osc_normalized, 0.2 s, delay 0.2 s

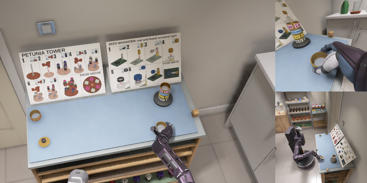R 540 -360 34, 65 34 -68, 45 -89 0, 52, tips 13 8 105, 20 73 106, 6 73 105, -8 34 54, -18 33 48. Base. Camera -326 -176 1551, 58 -3 -81, 1 -100 5

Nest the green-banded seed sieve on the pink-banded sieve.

[0.043, 0.000, 0.144, 0.002, 0.003, -0.014, 0.10, 0.000, 0.000, 0.000, 0.000, -0.006, 0.000, 0.000, 0.000, 0.000, 0.000, -0.001, -0.009, -0.003, -0.002, -0.006, 0.000, 0.000, 0.000]
